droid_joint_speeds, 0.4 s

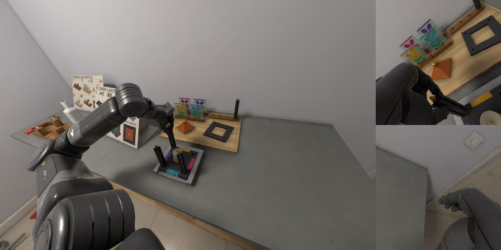R joints 131 34 -62 104 91 -115 68, 417 -128 402, 0 0 -100, 100 0 0, 96, tips 15 -12 123, 21 106 124, 4 106 125, -13 107 122, -28 104 102. L joints 141 105 -105 137 71 -92 50, 350 427 157, 0 0 -100, -93 -37 -1, 4, tips 16 -34 124, 17 -61 125, 6 -45 62, -10 -43 56, -22 -42 51. Torso joints 179. Base. Head 44 31. Camera 142 64 493, 52 59 -62, 69 -72 -12

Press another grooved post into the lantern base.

[0.00, 0.00, 0.00, 0.00, 0.00, 0.00, 0.00, 0.00, 0.000, 0.000, 0.000, 0.000, 0.000, 0.000, 0.000, 0.000, 0.000, 0.000, 0.000, 0.000, 0.000, 0.000, 0.000, -0.05, 0.08, -0.03, 0.05, -0.10, 0.06, 0.02, 1.00, 0.003, 0.000, 0.000, 0.000, 0.000, 0.000, 0.000, 0.000, 0.000, 0.000, 0.000, 0.000, 0.000, 0.000, 0.000, 0.000, 0.000, 0.000, 0.000, 0.00, 0.00]
